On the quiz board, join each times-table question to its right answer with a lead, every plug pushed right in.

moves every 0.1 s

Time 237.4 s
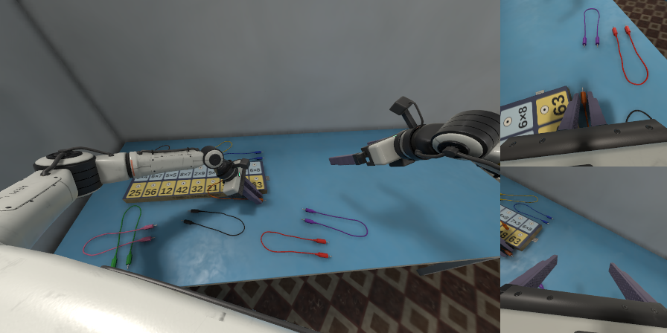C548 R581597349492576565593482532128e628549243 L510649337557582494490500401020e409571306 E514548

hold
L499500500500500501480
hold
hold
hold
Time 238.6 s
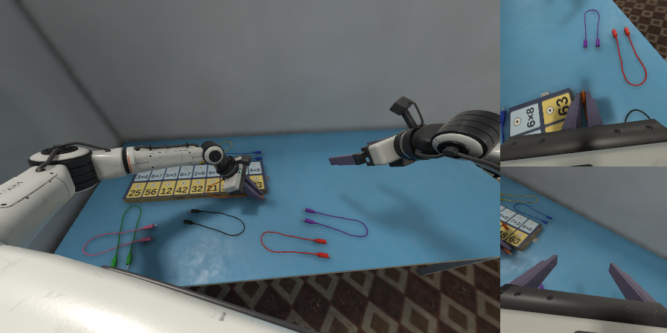C548 R581597349492576565593482532128e629549243 L510643338555583497488504401012e408567307 E514548

L498456522523510515500
L498461527527512520500
L497469530528512523500
L497477531526512526500
L497483530524513528500e543476515
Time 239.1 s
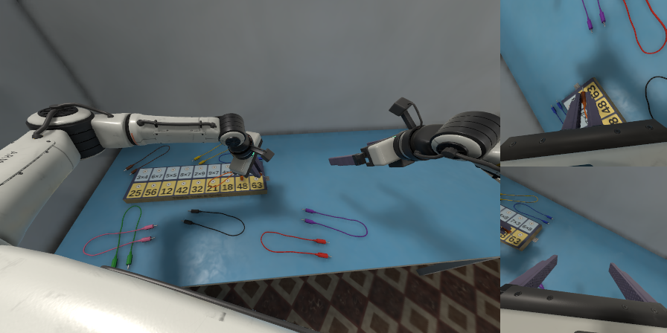C548 R581598349492576565593482532128e629549243 L508625353524592531459538418012e420551316 E514548

L497489530522513530500e549478512
L497493530521512532500
L497498530518511533500
L497504530516510534500
L497515529513509535500
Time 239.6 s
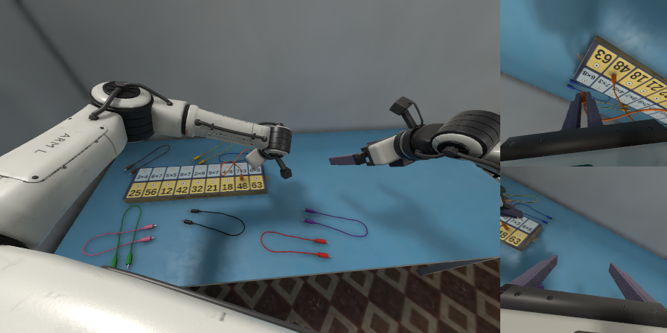C548 R581597349492576565593482532128e628549243 L506621370481576562421526445012e449544319 E514548

L497524526510507534500
L499529518507504524500
L500529508504502512500
L499521502501502504500
L499511500
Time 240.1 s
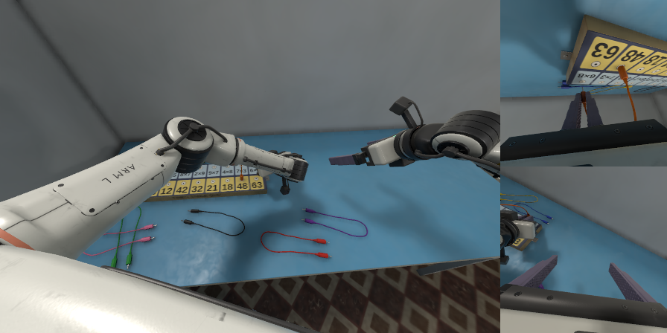C548 R581597349492576565593482532128e628549243 L506634378461557572412500452012e470557312 E514548

L500505499499500500500
hold
hold
hold
hold
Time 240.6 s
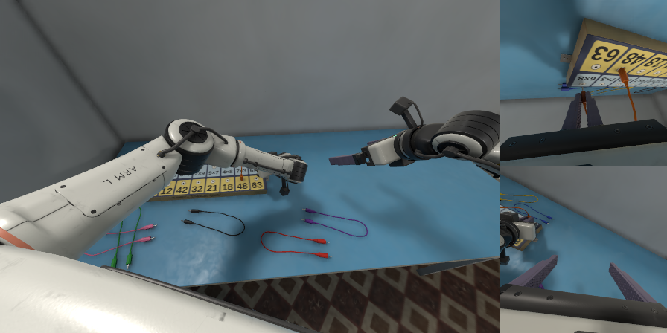C548 R581597349492576565593482532128e628549243 L506635378461557572412499452012e470558311 E514548

hold
hold
hold
L498503501
L498505501
L499506500501500500500
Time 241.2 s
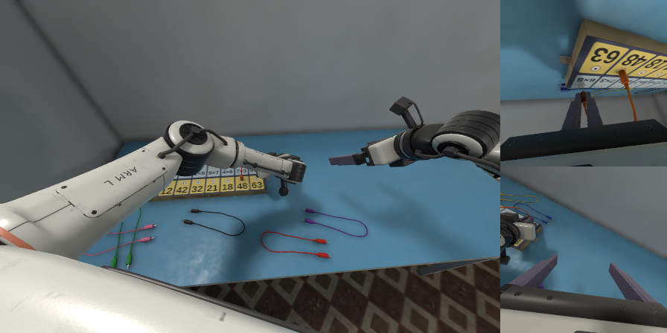C548 R581597349492576565593482532128e629549243 L505636378461557572412500452012e470559311 E514548

L500505499
L500506499
L500507499499500499500
hold
hold
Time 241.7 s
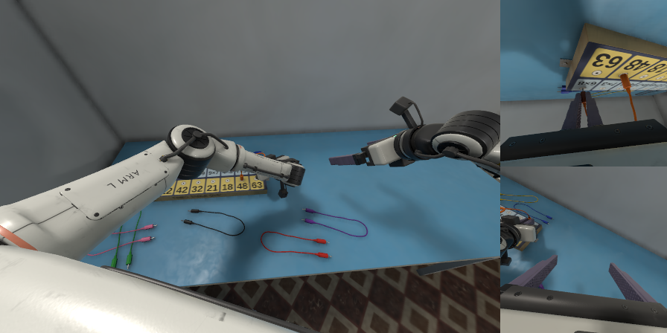C548 R581597349492576565593482532128e628549243 L505638378461557573412501452012e470561311 E514548

hold
hold
L499508498498500500500
L499513497e504503497
L499513495497500500500e504503498
L499514494
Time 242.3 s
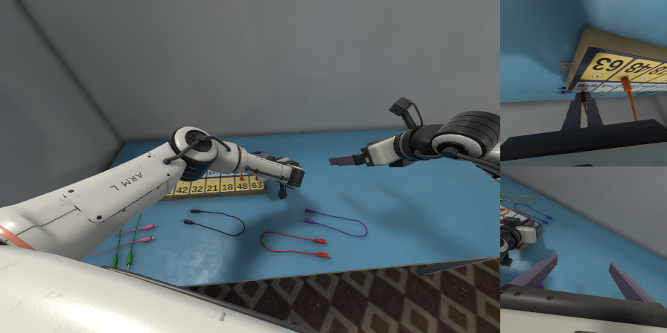C548 R581597349492576565593482532128e628549243 L505640379461556573412500453012e472561310 E514548

L499515494
L499514494
L499512493495499499500
L499513493
hold
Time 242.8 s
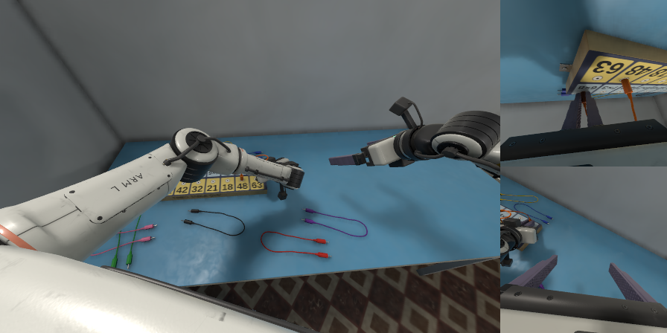C548 R581597349492576565593482532128e628549243 L505641378461556573412501453012e472562310 E514548

hold
hold
hold
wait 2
L499507497497500500500
L499501499499500500518
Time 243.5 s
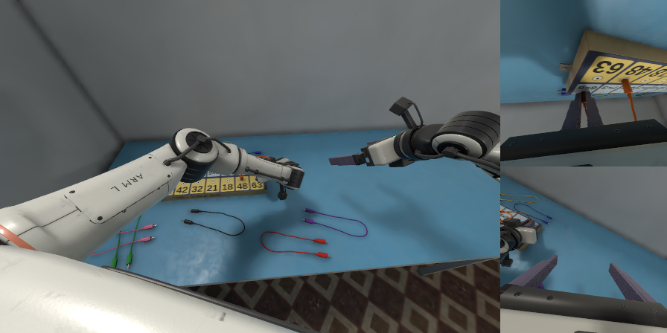C548 R581597349492576565593482532128e628549243 L505641378461556573412500453012e472562310 E514548

L499500500
hold
L499500500500500500500
hold
hold
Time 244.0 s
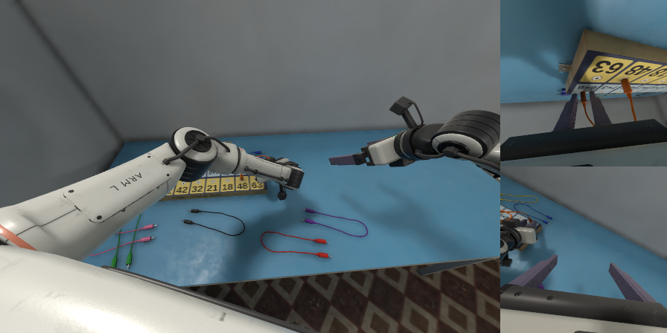C548 R581597349492576565593482532128e628549243 L505641378461556573412501453030e471562310 E514548

L500498498
L502489492500499499500
L502478483499498499500
L494469469498494498500
L483466456497490497500
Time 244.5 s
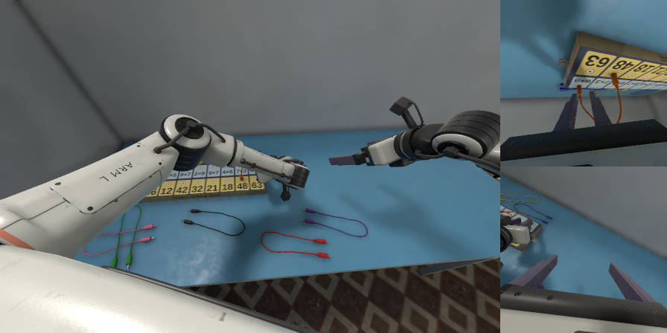C548 R581597349492576565593482532128e628549243 L505632370460558571414502449030e468555313 E514548

L470472451496486496500e478479511
L460481451496483496500e476484509
L454490453496481496500e476480508
Re500500501 L450498454496480497497e479477505
Re500498500 L447503456496479498500e480480504
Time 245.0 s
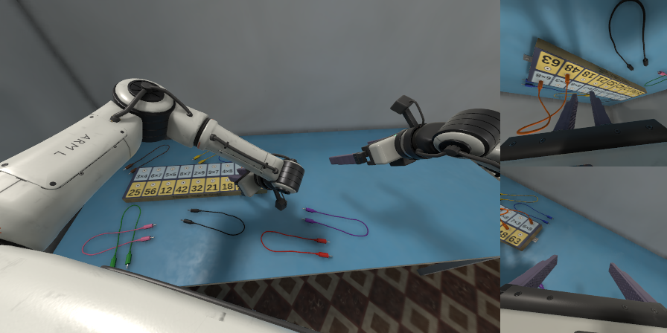C548 R581597348492576565593482532128e628548243 L483622344447566553432504426030e454542318 E514548

L446507457496479498500e474491504
L446514459496479498500e466505503
L446519461496479499500e464514501
L447525463497480500500e465517499
L452529466498482500500
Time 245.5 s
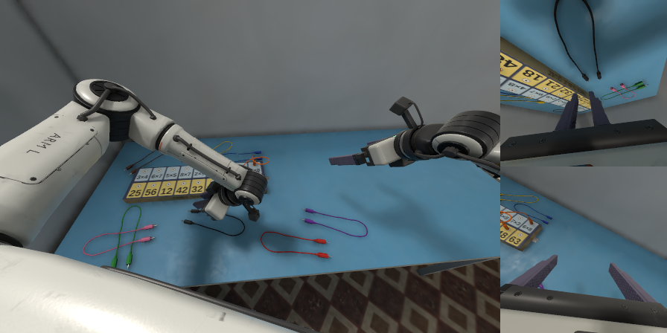C548 R581597349492576565593482532128e629549243 L454631322434571526464502407027e436545319 E514548

L466530476498487500500
L480527486499492500500
L490517494
L497507498
hold
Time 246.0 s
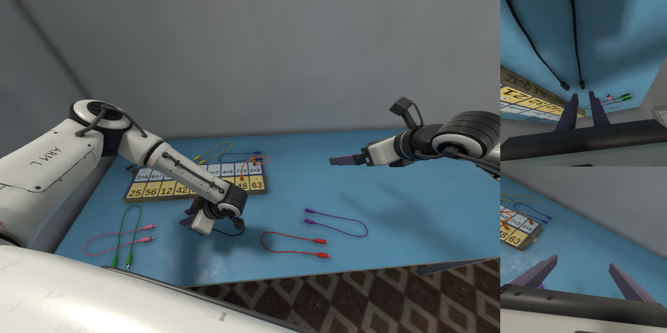C548 R581598349492576565593482532128e628549243 L444642315431571516477501403027e430552318 E514548

hold
hold
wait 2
L500509500499500501500
L500517500
L500517500
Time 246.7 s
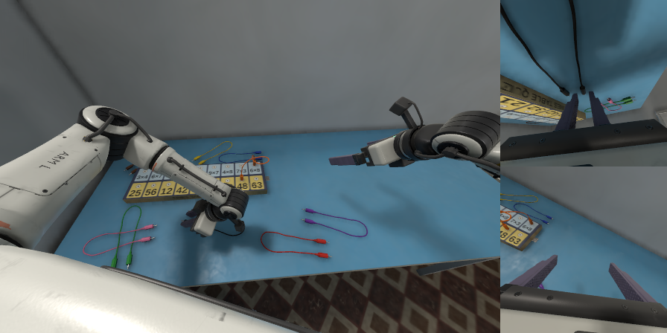C548 R581598349492576565593482532128e628549243 L444647315431570516477499403027e431555317 E514548

L500512499
L501506500
hold
L500500500
L500500500500499500473
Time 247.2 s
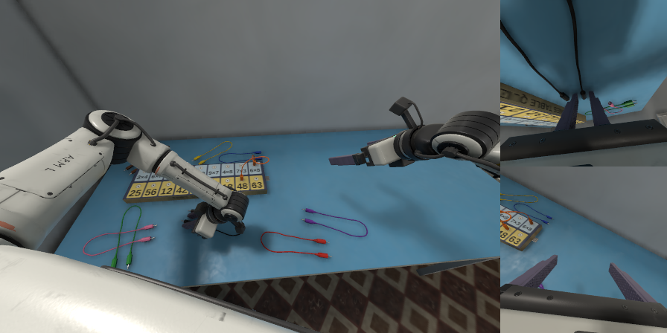C548 R581598349492576565593482532128e628549243 L444649315431570516477499403027e432557317 E514548

L500500500
L500500500500500500500
hold
hold
hold
L502486502500500498500
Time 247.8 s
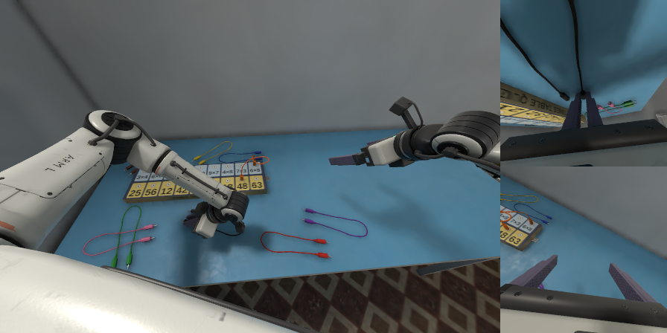C548 R581598349492576565593482532128e628549243 L444649315431570515478499403012e432557317 E514548

L505472505500500494500
L512464513500499485500e469464499
L517462521499498478500
L517467525498498473500
L513476526498498471500
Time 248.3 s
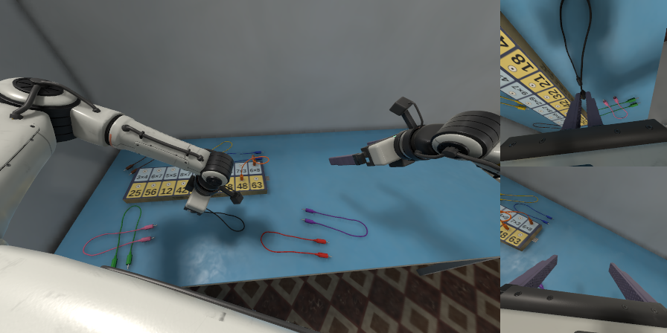C548 R581598349492576565593482532128e628549243 L451631323456589513480505402012e412540314 E514548

L508483526499498470500
L504487526498498470500
L498490526497498471500
L492494525497497471500
L486497524497497471500
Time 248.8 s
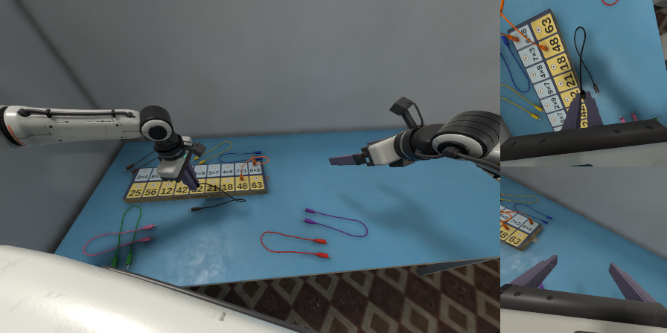C548 R581597349492576565593482532128e628549243 L451625337510599507489509401012e383540293 E514548

L481499523496498472500
L477503522496498474500
L475506521496498475500
L472511519495499476500
L471516517496499478500
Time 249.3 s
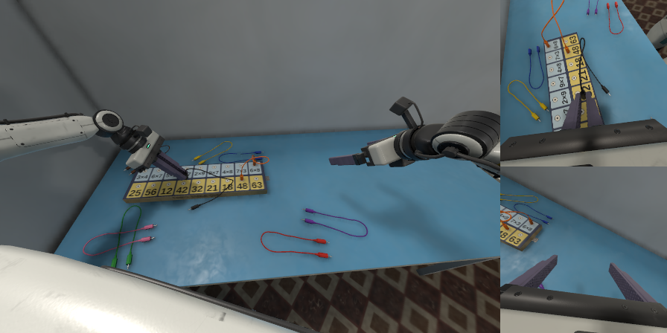C548 R581597349492576565593482532128e629549243 L438627349557582500496502400012e375545283 E514548

L477520514498499483500e510515513
L485521509499499490500
L494514504499500496500
L498507500
L500502500500500500500
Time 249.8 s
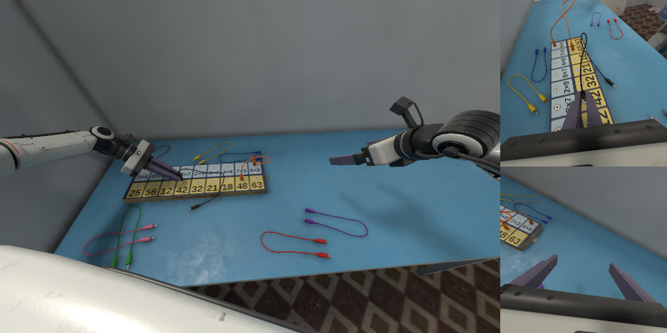C548 R581597349492576565593482532128e628549243 L431635353571571498497500400012e379552288 E514548

hold
hold
hold
hold
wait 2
L500502500
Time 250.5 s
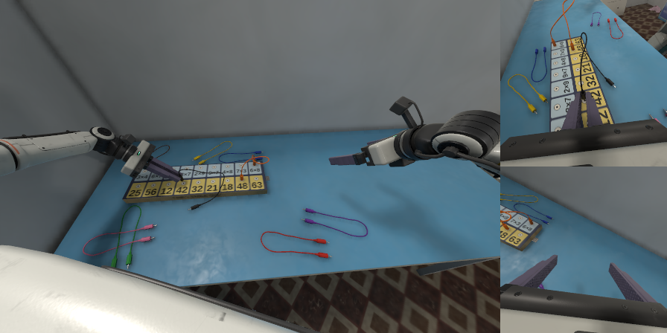C548 R581597349492576565593482532128e628549243 L431635353571571498498500400012e379552288 E514548

L500504500
L500505500
L500505500
L500506500
L500506499
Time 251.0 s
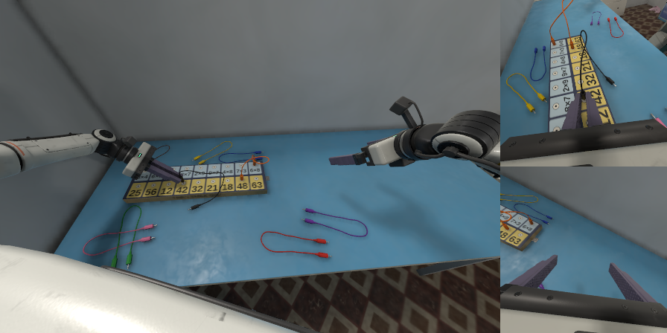C548 R581597349492576565593482532128e628549243 L431637353571570498498500400012e380553289 E514548

L500507499500500501500
hold
L500503500
hold
L500502500
L499505499
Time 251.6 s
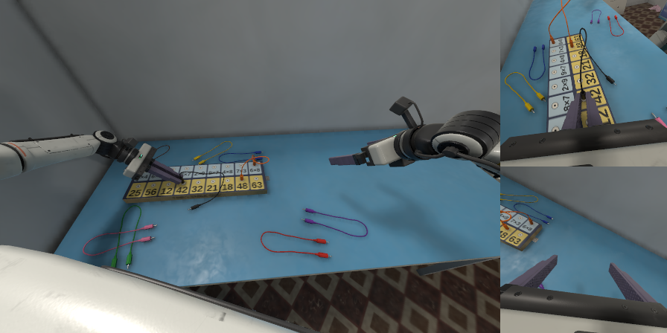C548 R581597349492576565593482532128e628549243 L431639353571571498498500400012e380553289 E514548

L499509497500500501500
L498511496499500502500
L497512496
L497513495
L497513495498501503500
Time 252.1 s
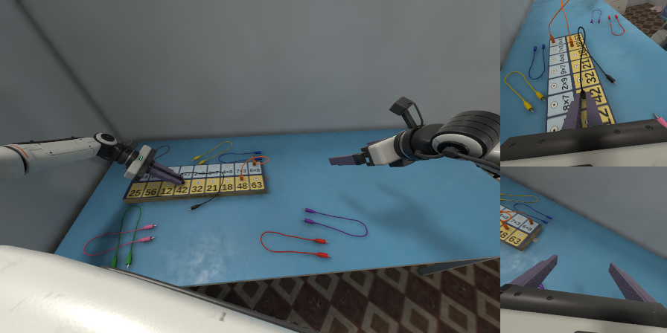C548 R581597349492576565593482532128e628549243 L431641353571570499498501400012e380555289 E514548

L497510495
hold
hold
L498505497499501502500
L500500499500500500518
L500499500
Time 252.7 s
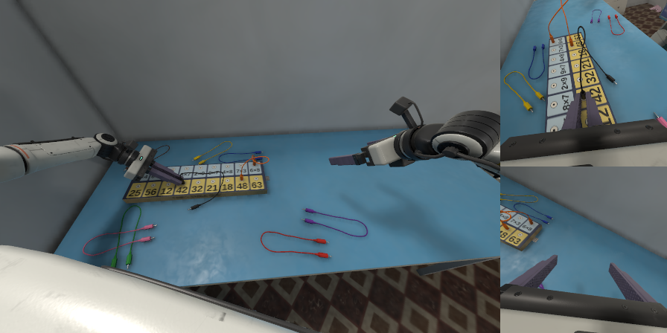C548 R581597349492576565593482532128e628549243 L431640353571570499498501400012e380555289 E514548

hold
hold
hold
L500500500
L499498500
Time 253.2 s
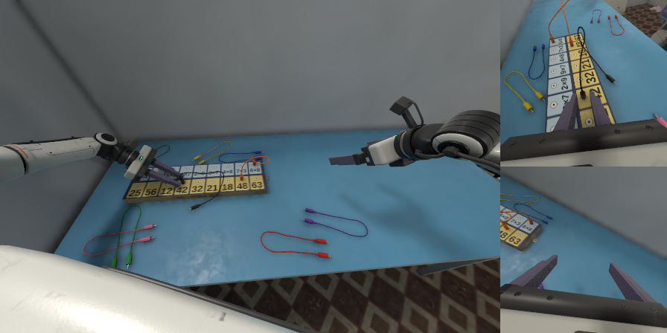C548 R581597349492576565593482532128e629549243 L431640353571570499498500400030e381554289 E514548

L492489500
L484478500499500502500
L476464497497499506500
L472455494495499510500
L480459489492498516500
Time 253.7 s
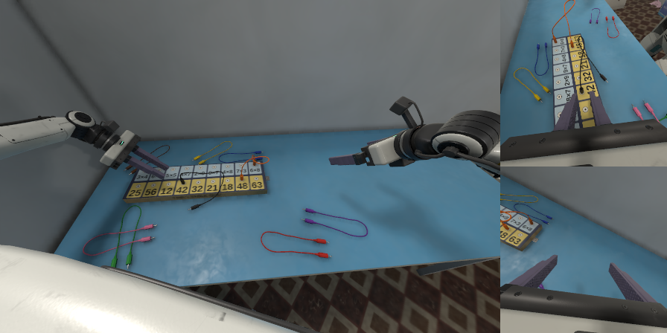C548 R581597349492576565593482532128e629549243 L420623351562578496500495400030e375547283 E514548

L492470486489496522500
L503483485489495526500
L510493484490494527500
L517501484491494527500
L520506484492493527500
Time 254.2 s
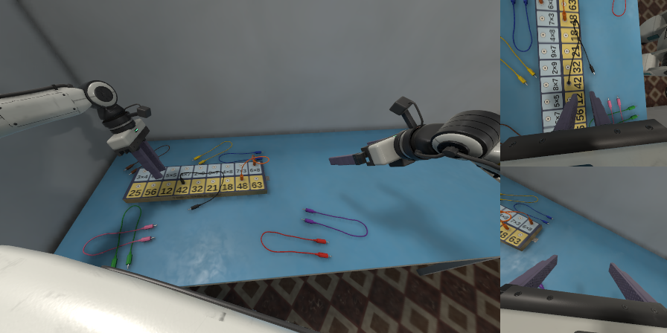C548 R581597349492576565593482532128e629549243 L424617342519597485517481403030e376541285 E514548

L524511484493493528500
L526516484494493528500
L528520484496493528500e545499542
L529525483497493528500e555503544
L531531483498493528500e565511541
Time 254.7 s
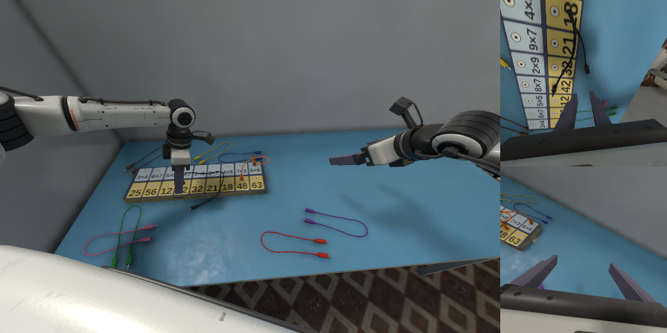C548 R581597349492576565593482532128e628549243 L439628333470592476539489409030e398540307 E514548

L530536485499494526500
L522534490501496518500
L514528493501498510500
L506517496500499504500
L502507499
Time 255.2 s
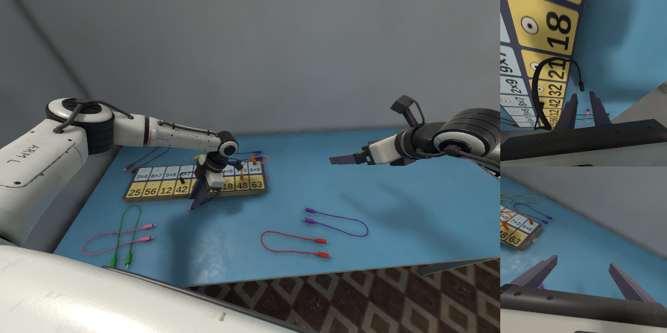C548 R581597349492576565593482532128e628548243 L448641329449582473546500411030e424550317 E514548

L500502501
hold
hold
hold
hold
L499509500
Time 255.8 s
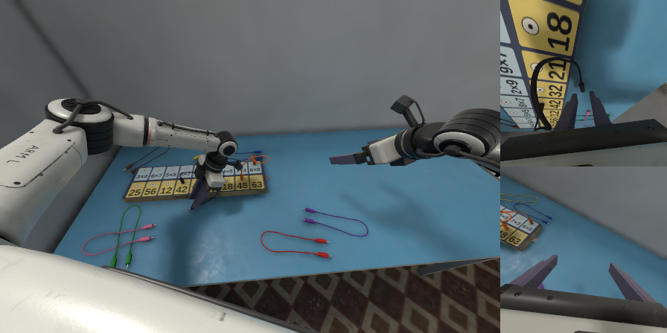C548 R581597349492576565593482532128e628548243 L448642329449582474546500411030e423550317 E514548

L498518501501501500500
L499518500
L500512500
L500506500
hold
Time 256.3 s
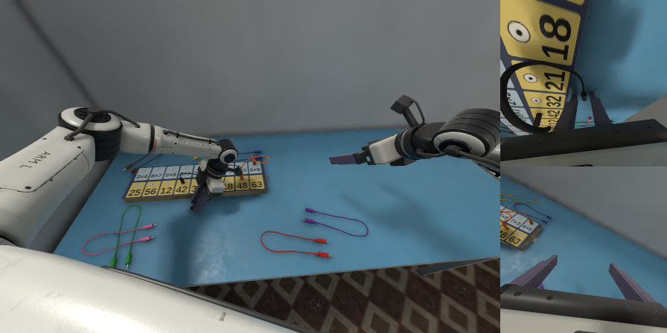C548 R581597349492576565593482532128e629548243 L447649329449582475545500411030e425554316 E514548

hold
L500500500500500500470
hold
hold
hold
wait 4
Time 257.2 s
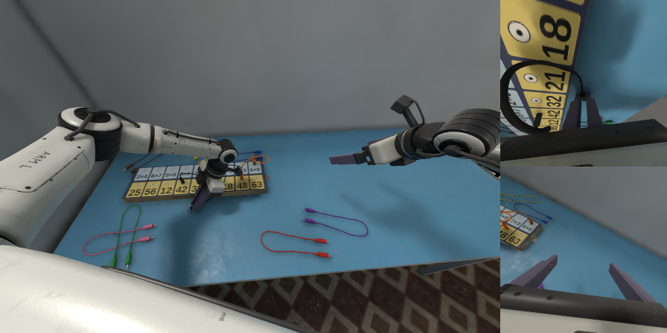C548 R581597349492576565593482532128e629548243 L447649329449582475545500411012e425554316 E514548

L498487502502499500500
L495473505506497500500
L486462512515494499500e470469495
L477458519524490499500
L472462524530487497500
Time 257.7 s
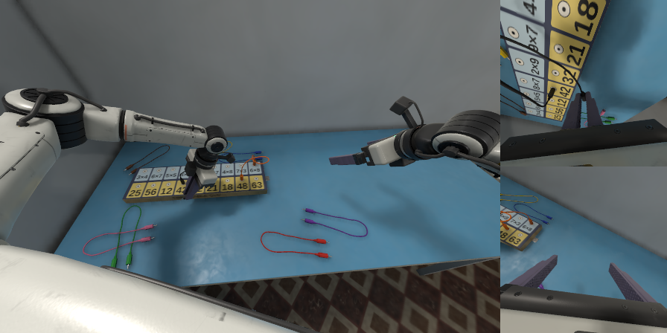C548 R581597349492576565593482532128e628549243 L441634335452587490553520417012e412543314 E514548

L469470526533485494500
L468477528534484491500
L468482528534484489500
L468487528533485486500
L468491528532486483500
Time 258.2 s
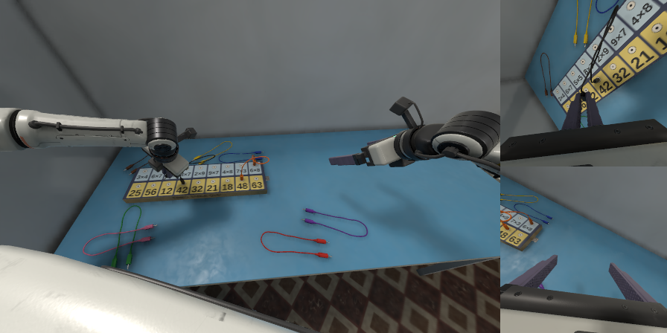C548 R581597349492576565593482532128e628549243 L424622350465587535579547461012e384539295 E514548

L468495528531487481500
L468498529530487478500
L469504528528489476500
L471511526526491476500
L475519521521493479500
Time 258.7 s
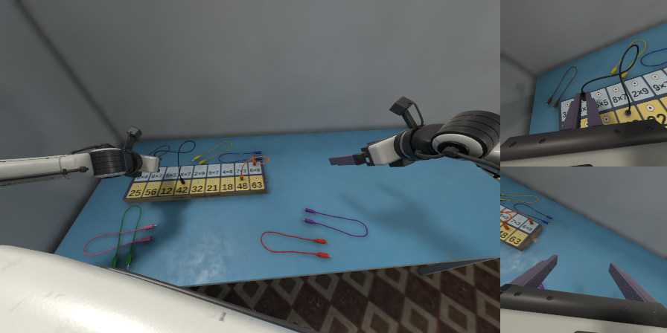C548 R581597349492576565593482532128e629549243 L407623365486568572598519502012e368544270 E514548

L481525516515496483500
L488526510508498489500
L494525504503499495500
L498516501502500498500
L500507500
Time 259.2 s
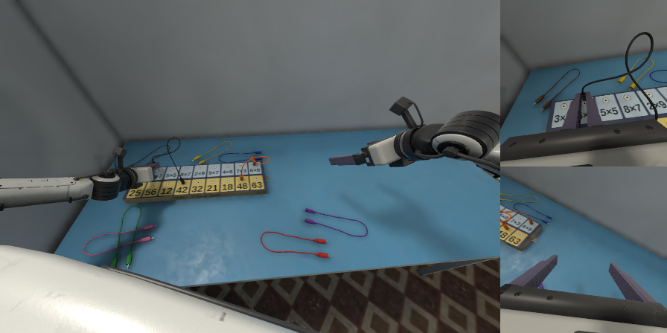C548 R581597349492576565593482532128e628549243 L401635370494557582600499507012e369546271 E514548

hold
hold
hold
hold
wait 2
L499502501499499501500
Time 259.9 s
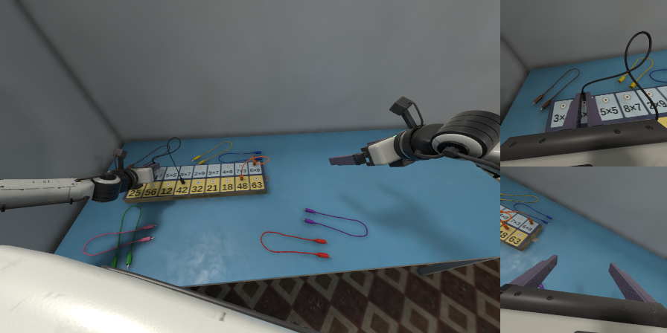C548 R581597349492576565593482532128e628549243 L401635370494557582600500508012e369546271 E514548

L498504501
L499504501
L500505500e502499506
L500506499
L500508499
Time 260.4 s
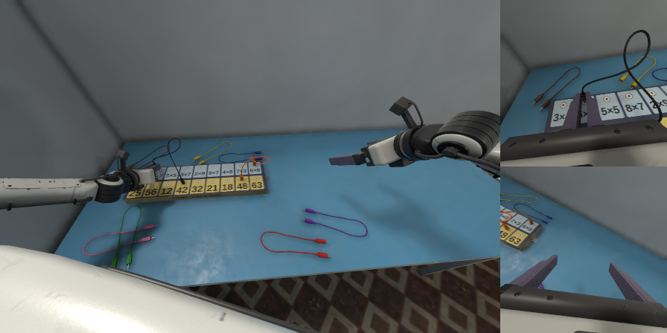C548 R581597349492576565593482532128e628549243 L400637370493557582600500508012e370546274 E514548

hold
hold
hold
L500503500
L500499500
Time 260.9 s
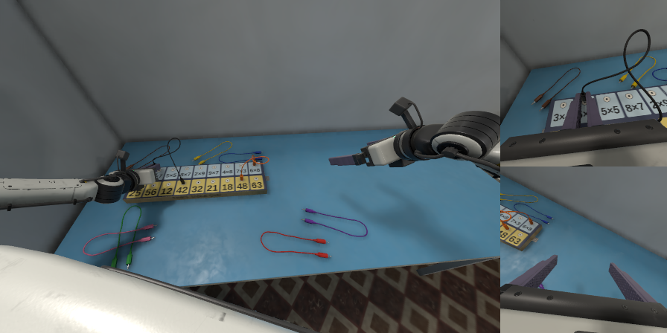C548 R581598349492576565593482532128e628549243 L400637370493557582600501508012e370546274 E514548

L500498499
hold
L500500499
L500503500
L500505500
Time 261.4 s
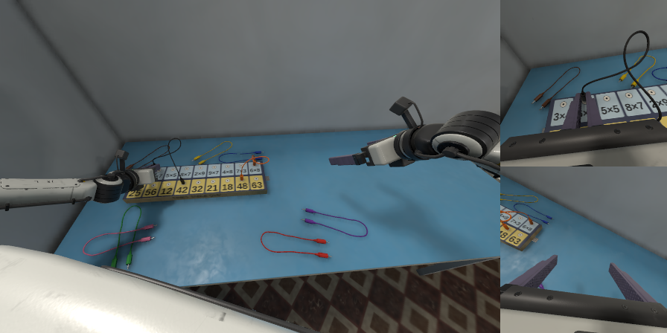C548 R581597349492576565593482532128e628549243 L400637370493558581600500508012e370546273 E514548

L500505499
hold
hold
hold
L500508498498500500500
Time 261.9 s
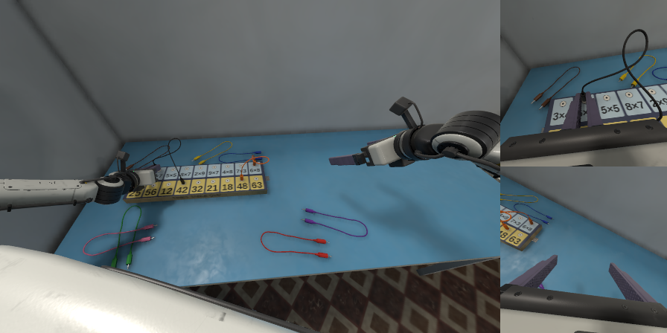C548 R581597349492576565593482532128e628549243 L400638370493557582600500508012e370547274 E514548

L500513497
L499515495
L499515494496500499500
L499517493
L500518493
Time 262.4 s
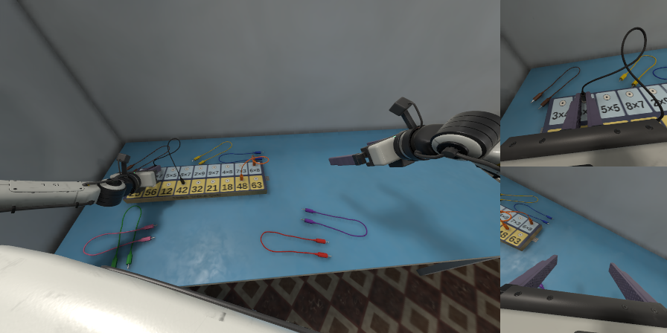C548 R581598349492576565593482532128e628549243 L400639370493556583600500509012e370547275 E514548

L500518493
L500519492
hold
hold
L499517494
